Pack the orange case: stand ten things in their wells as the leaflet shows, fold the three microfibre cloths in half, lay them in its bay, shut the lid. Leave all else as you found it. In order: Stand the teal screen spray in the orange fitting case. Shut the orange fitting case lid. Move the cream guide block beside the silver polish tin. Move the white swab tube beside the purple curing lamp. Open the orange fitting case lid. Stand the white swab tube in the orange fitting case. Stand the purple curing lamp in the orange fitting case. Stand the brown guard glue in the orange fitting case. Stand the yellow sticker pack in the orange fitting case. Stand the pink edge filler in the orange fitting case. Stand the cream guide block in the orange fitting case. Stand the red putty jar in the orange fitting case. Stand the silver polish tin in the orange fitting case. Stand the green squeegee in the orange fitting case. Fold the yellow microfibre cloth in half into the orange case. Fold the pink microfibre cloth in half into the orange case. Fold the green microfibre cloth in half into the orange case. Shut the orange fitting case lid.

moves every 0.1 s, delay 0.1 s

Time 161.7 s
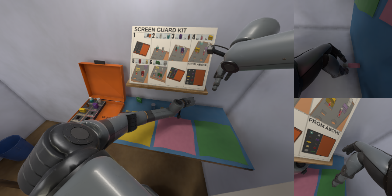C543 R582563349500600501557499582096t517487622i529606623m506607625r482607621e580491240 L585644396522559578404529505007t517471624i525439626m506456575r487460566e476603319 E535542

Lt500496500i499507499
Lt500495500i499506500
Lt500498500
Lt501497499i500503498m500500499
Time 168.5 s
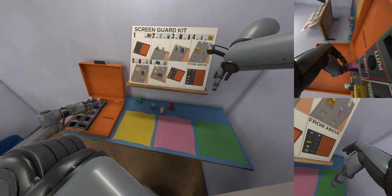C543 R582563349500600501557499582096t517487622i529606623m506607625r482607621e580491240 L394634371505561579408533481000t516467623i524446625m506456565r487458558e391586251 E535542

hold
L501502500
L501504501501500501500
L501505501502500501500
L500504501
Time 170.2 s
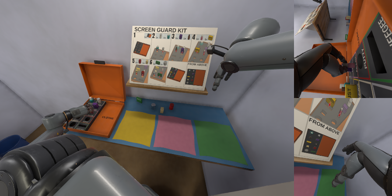C543 R582563349500600501557499582096t517487622i529606623m506607625r482607621e580491241 L394642372504559581407532482000t516467623i524446625m506456565r487458558e394591253 E535542

hold
hold
hold
Lt502496500i500504499
Lt500501500i500501500
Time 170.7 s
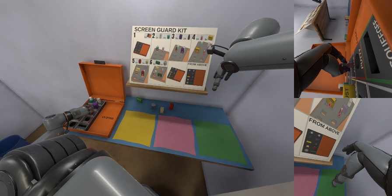C543 R582563349500600501557499582096t517487622i529606623m506607625r482607621e580491241 L394643371504559581407532482000t516467623i524446625m506456565r487458558e394592253 E535542

Li500499500
Lt500501500i500498500
Lt500502500i500498500
Lt500503500i500497500
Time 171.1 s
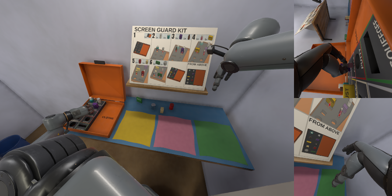C543 R582563349500600501557499582096t517487622i529606623m506607625r482607621e580491241 L394643371504559581407532481003t516469624i524444625m506456565r487458558e394592253 E535542

Lt500508500i501490500m500501504r500501503
Lt500512500i501485500m500500506r500501505
Lt501512500i502485500m500500506r500501506
Lt501506500m500500506r500501505
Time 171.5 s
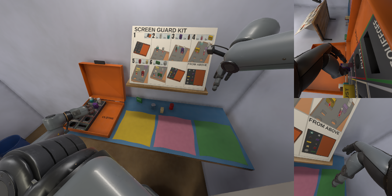C543 R582563349500600501557499582096t517487622i529606623m506607625r482607621e580491241 L394643371504559581407532482017t516478624i525432625m506456569r487459562e394592253 E535542

hold
Lm500500503r500500502
hold
Lr500500501
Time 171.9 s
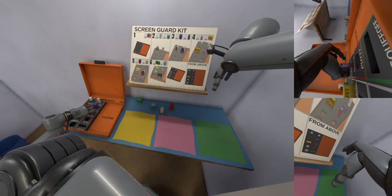C543 R582563349500600501557499582096t517487622i529606623m506607625r482607621e580491241 L394643371504559581407532482024t517482624i526426625m506456574r487460566e394592253 E535542

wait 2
L499496498
L499488493
L500483491
L503482494502502502500
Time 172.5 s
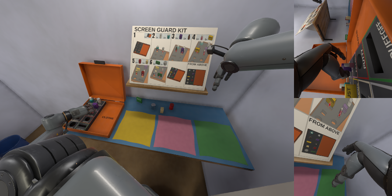C543 R582563349500600501557499582096t517487622i529606623m506607625r482607621e580491240 L394640369504559581407532481024t517482624i526426625m506456575r487460567e393589249 E535542

L512483499504505504500
L524485502505507505500
L536486503506508506500
L545488503507508506500
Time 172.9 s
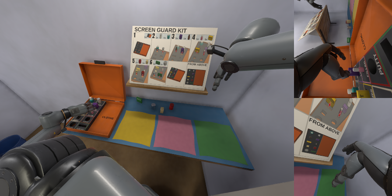C542 R583563349500600501557499582096t517487622i529606623m506607625r482607621e580491241 L400633369506555583405528489024t517482624i526426625m506456575r487460567e393587248 E535542

L547491502506507506500
L546494501506507506500
L544498499504505504500
L541500498502501502500
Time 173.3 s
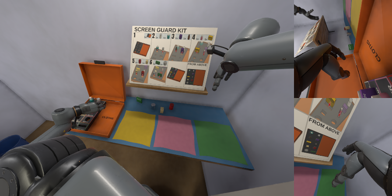C542 R582563349500600501557499582096t517487622i529606623m506607625r482607621e580491241 L422629370511547587402518503024t517482624i526426625m506456575r487460567e394589247 E535542

L541501497500499500500
L541501496500498500500
L541502495500498500500
L540503495499498500500
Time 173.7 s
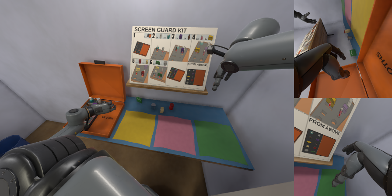C542 R582563349500600501557499582096t517487622i529606623m506607625r482607621e580491241 L440629369509547588401517501024t517482624i526426625m506456575r487460567e395591246 E535542

L540504495499498500500
L541504495500498500500
L541504495500498500500
L541505495500498501500
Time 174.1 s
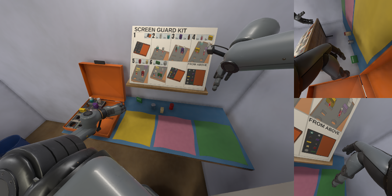C543 R582563349500600501557499582096t517487622i529606623m506607625r482607621e580491240 L458631367506548588401517497024t517482624i526426625m506456575r487460567e396593249 E535542

L541505495499498500500
L541504495499498500500
L540504496500498500500
L540505497500498500500
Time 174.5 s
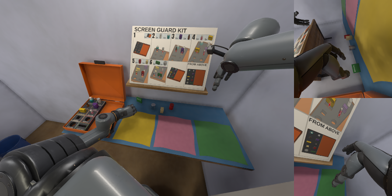C542 R582563349500600501557499582096t517487622i529606623m506607625r482607621e580491241 L476633365502548588402516493024t517482624i526426625m506456575r487460567e396596258 E535542

L541504498498499500500
L542503500496501499500e501497547
L543503502495503498500e506496551
L545503504493503498500e512498551
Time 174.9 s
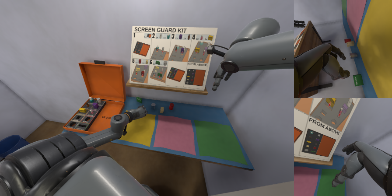C542 R582563349500600501557499582096t517487622i529606623m506607625r482607621e580491241 L494635365502551586402517492024t517482624i526426625m506456575r487460567e398596277 E535542

L546502506493503498500e518501549
L546502508493503498500e523503546
L545503511493504498500
L541504512492504498500
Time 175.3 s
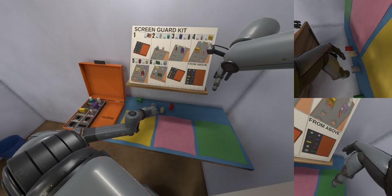C543 R582563349500600501557499582096t517487622i529606623m506607625r482607621e580491240 L511637367506558581402518494024t517482624i526426625m506456575r487460567e405597292 E535542

L535505514492503498500
L527506516493503497500
L519509516495503498500
L511514514497502499500
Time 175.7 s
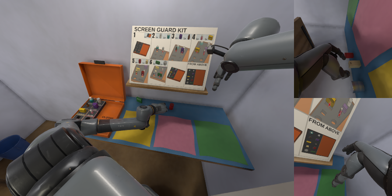C543 R582563349500600501557499582096t517487622i529606623m506607625r482607621e580491240 L528640374512567573402521497024t517482624i526426625m506456575r487460567e418599308 E535542

L506516511
L502514508
L501509505
hold
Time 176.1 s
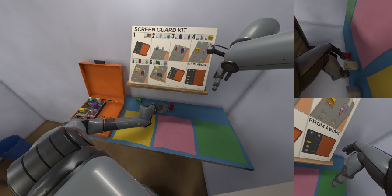C543 R582563349500600501557499582096t517487622i529606623m506607625r482607621e580491240 L530646379513569572402521497024t517482624i526426625m506456575r487460567e422602308 E535542

hold
L500500500
hold
Lt500494500i500506500
L500498500
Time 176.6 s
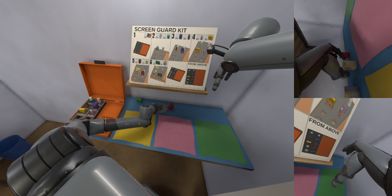C543 R582563349500600501557499582096t517487622i529606623m506607625r482607621e580491240 L530647379513568572402522498024t517482624i526426625m506456575r487460567e422602308 E535542

Li500506500
Lt500495500i500506500
L500500501t500495500i500506500
Lt500495500i500506500
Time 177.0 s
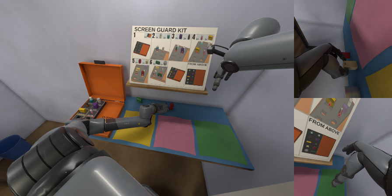C542 R582563349500600501557499582096t517487622i529606623m506607625r482607621e580491241 L530647379513568572402522498012t517474624i525435625m506456575r487460567e422602308 E535542

Lt500495500i500506500
Lt500498499i500503499
Lt501494498i500507497m500500498r500500498
Lt501492498i499508497m500500497r500500497
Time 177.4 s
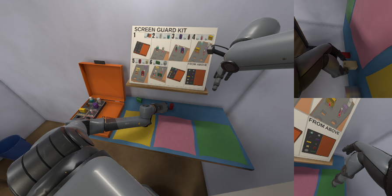C542 R582563349500600501557499582096t517487622i529606623m506607625r482607621e580491241 L530646379513568572402522498010t517473624i525437625m506456575r487460567e422602308 E535542

hold
Lt501491498i499508498m500500497r500500497
Lm500500497r500500497
Lm500500497
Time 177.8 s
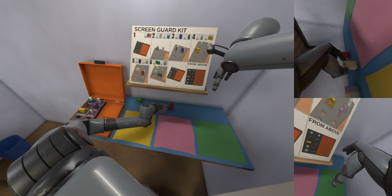C543 R582563349500600501557499582096t517487622i529606623m506607625r482607621e580491240 L530647379513568572402522498009t516472624i525437625m506456570r487460562e422602308 E535542

Lm500500497r500500497
hold
Lm500500497r500500497
L499496497
L497490493m500500497r500499498
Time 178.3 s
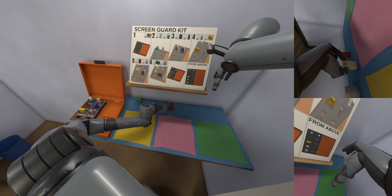C543 R582563349500600501557499582096t517487622i529606623m506607625r482607621e580491240 L530646379513568572402522498009t516472623i525437625m506456566r487460558e421602308 E535542

L493486489501500500500
L490486487503500500500
L482488487506499500500t502492498m500499499r500499499
L474490487508499500500
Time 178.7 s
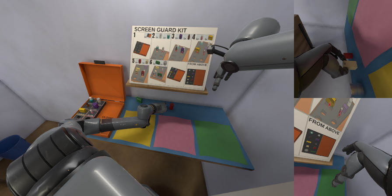C543 R582563349500600501557499582096t517487622i529606623m506607625r482607621e580491240 L525640374513565575402522498009t516472623i525437625m506456564r487459557e415600304 E535542

L467491488509500499500
L461492490509500499500
L457494491509499500500
L455496492509499500500
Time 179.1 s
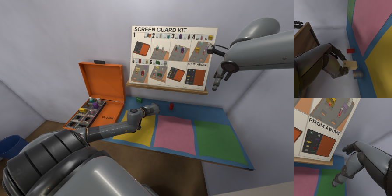C543 R583563349500600501557500582096t517487622i529606623m506607625r482607621e580491240 L509636369513555583403523501009t517472623i525437625m506455564r487458557e405601286 E535542

L455497494508500500500
L457498494508500500500
L458498495506501500500
L459498495502503500500
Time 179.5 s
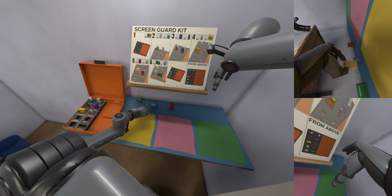C542 R582563349500600501557500582096t517487622i529606623m506607625r482607621e580491241 L490634367514545588403523504009t517472623i525437625m506455564r487458557e403604262 E535542

L461497496499504500500
L461497497499504500500
L461497497499504501500
L461497497499504501500
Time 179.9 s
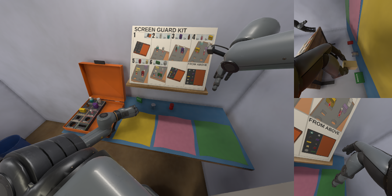C543 R583563349500600501557499582096t517487622i529606623m506607625r482607621e580491240 L476633365519546587403523510009t517472623i525437625m506455564r487458557e399599255 E535542

L461496498499504500500
L460497499499504500500
L460497499499505500500
L460497498499505500500
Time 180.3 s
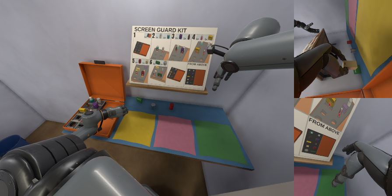C542 R582563349500600501557499582096t517487622i529606623m506607625r482607621e580491241 L458632364525548584404523516009t517472623i525437625m506455564r487458557e395593250 E535542

L460498498498504501500
L460498499498504501500
L461498499499504500500
L461499499499504500500
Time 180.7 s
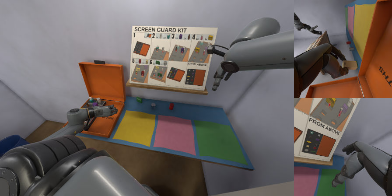C542 R582563349500600501557499582096t517487622i529606623m506607625r482607621e580491241 L439631363531550581405523523009t517472623i525437625m506455564r487458557e391586249 E535542

L460499499499505500500
L461498498499505500500
L461499498498504501500
L461499498498503501500
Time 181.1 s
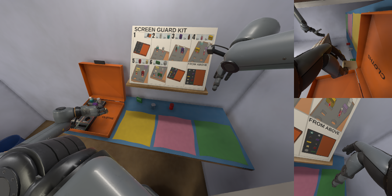C543 R582563349500600501557499582096t517487622i529606623m506607625r482607621e580491240 L421630362537552577407523529009t517472623i525437625m506455564r487458557e389582252 E535542

L461499496497500501500
L462500495495495501500
L462501494494492501500
L462502493493491501500
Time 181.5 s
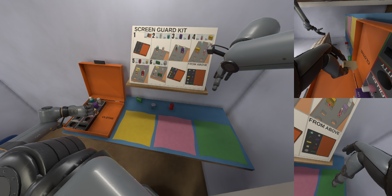C543 R583563349500600501557499582096t517487622i529606623m506607625r482607621e580491240 L406630360534556576406524524009t517472623i525437625m506455564r487458557e388579254 E535542

L462502493493491501500e500498496
L463503495493491501500e502505498
L463505497493491501500
L464505500493491501500
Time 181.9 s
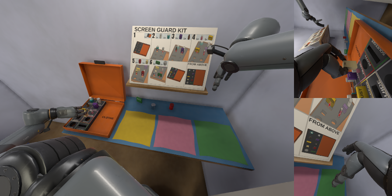C542 R582563349500600501557499582096t517487622i529606623m506607625r482607621e580491241 L389632357523564573403524509009t517472623i525437625m506455564r487458557e388578253 E535542

L467506503495493501500
L473508505
L479508506
L485507505
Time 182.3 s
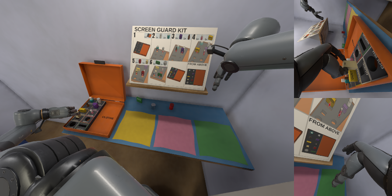C542 R583563349500600501557499582096t517487622i529606623m506607625r482607621e580491240 L374636359517569571403524500009t517472623i525437625m506455564r487458557e387579261 E535542

L492504503
L497501501
L500499500500499500500
Lt503492498i499509497r500499500
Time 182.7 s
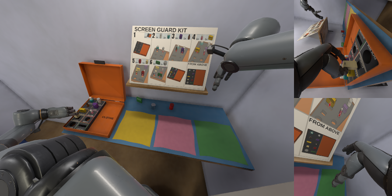C543 R582563349500600501557499582096t517487622i529606623m506607625r482607621e580491240 L372637360517569571403524500009t517472623i525437625m506455564r487458557e388580263 E535542

hold
L500501500
L500503500
L500504500
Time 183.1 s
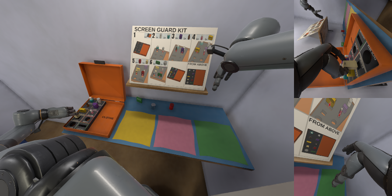C543 R582563349500600501557499582096t517487622i529606623m506607625r482607621e580491240 L372637360517569571403524500010t518473623i525438625m506455564r486457557e388580263 E535542

L500504500500500499500
L501503499
L501502500
L500502500
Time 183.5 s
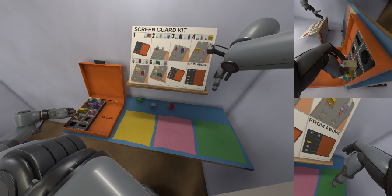C543 R582563349500600501557499582096t517487622i529606623m506607625r482607621e580491240 L372639360517568571403525500010t518473623i525438625m506455564r486457557e388581264 E535542

L500502500
L500504500
L500506499t501492499
L500507499
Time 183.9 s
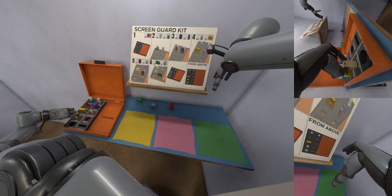C542 R582563349500600501557499582096t517487622i529606623m506607625r482607621e580491240 L372640360517568571403525500010t518473623i525438625m506455564r486457557e389582264 E535542

L500507500
L500507500
L500507500
L500506500
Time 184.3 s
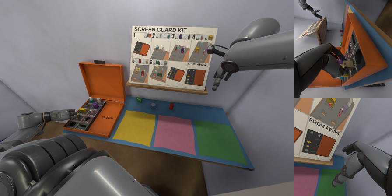C543 R582563349500600501557499582096t517487622i529606623m506607625r482607621e580491240 L372644360517568571403525500010t517473624i525438625m506455564r486457557e390584266 E535542

L500504500
hold
hold
L501500499
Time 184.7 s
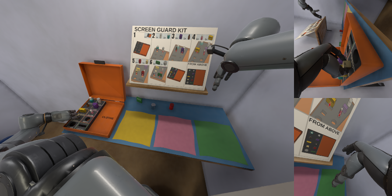C543 R582563349500600501557499582096t517487622i529606623m506607625r482607621e580491240 L372645360517568571403525500010t517473624i525438625m506455564r486457557e390584266 E535542

hold
L500500500
Lt501496499i500504499
Lt501500500i500501500
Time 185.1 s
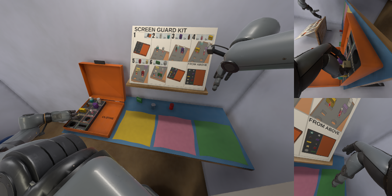C542 R582563349500600501557499582096t517487622i529606623m506607625r482607621e580491240 L372645360517568571403525500010t517473624i525438625m506455564r486457557e390584266 E535542

Lt500501500i500499500
Lt500502500i500498500
Lt500502500i500498500
Lt500503500i500497500
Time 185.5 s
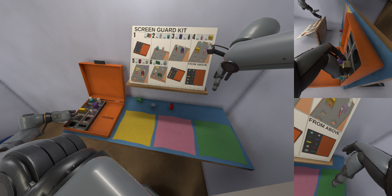C542 R582563349500600501557499582096t517487622i529606623m506607625r482607621e580491240 L372645360517568571403525500014t517476624i525436625m506455564r486457557e390584266 E535542

Lt500507500i501491500m500501504r500501504
Lt500511500i501486500m500501507r500501505
Li501487500m500502508r500501505
Lm500500506r500501505
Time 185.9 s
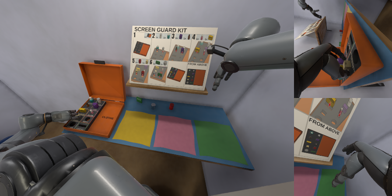C543 R582563349500600501557499582096t517487622i529606623m506607625r482607621e580491240 L372645360517568571403525500026t517483624i526425625m506456569r487458560e390584266 E535542

Lm500500504r500501505
Lt499503499m500499503r500501504
hold
Lt499504499
hold
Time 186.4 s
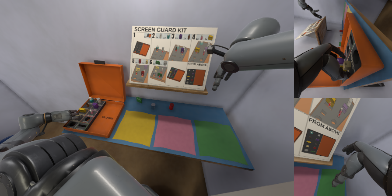C542 R582563349500600501557499582096t517487622i529606623m506607625r482607621e580491240 L372645360517568571403525500031t517486623i527420625m506456574r487460566e390584266 E535542

hold
L499495498
L499486496t500503501
L500481496502501500500
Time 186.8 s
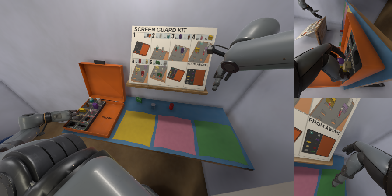C543 R582563349500600501557499582096t517487622i529606623m506607625r482607621e580491240 L372644359517568571403525500033t516488623i527420625m506456575r487460566e390584266 E535542

L503481497504503500500t501499501
L511482499506506500500
L523484501508508501500
L535487502509509501500
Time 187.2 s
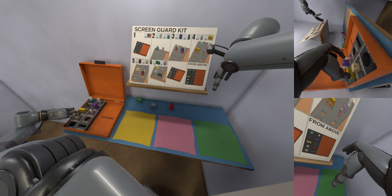C542 R582563349500600501557499582096t517487622i529606623m506607625r482607621e580491241 L376635358521564574403524507034t517489624i527420625m506456575r487460566e388580260 E535542

L543489503510509501500
L549491503510509500500
L551493503510509500500
L550497503509507501500
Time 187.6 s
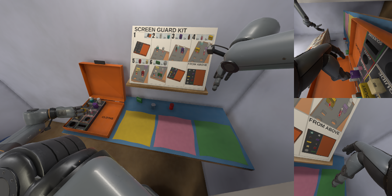C542 R582563349500600501557499582096t517487622i529606623m506607625r482607621e580491241 L396630360531553579405520523033t517488624i527420625m506456575r487460566e389582254 E535542

L546499503507504501500
L543500502504500500500
L542500502502497500500
L542501501502496500500
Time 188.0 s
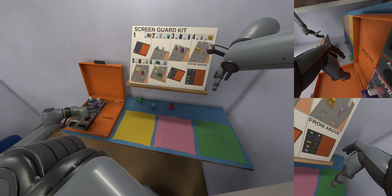C543 R582563349500600501557499582096t517487622i529606623m506607625r482607621e580491240 L414630361533546582406517529033t517488624i527420625m506456575r487460566e391585250 E535542

L542502501502495500500
L542502501501495500500
L543502501501495500500
L543503501501495500500
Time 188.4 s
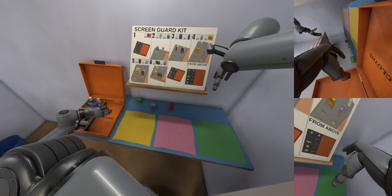C542 R582563349500600501557499582096t517487622i529606623m506607625r482607621e580491241 L434630362526544586404516521033t517488624i527420625m506456575r487460566e395590244 E535542

L543503501501495500500
L543503501502495500500
L543503502502495500500
L543503502501495500500
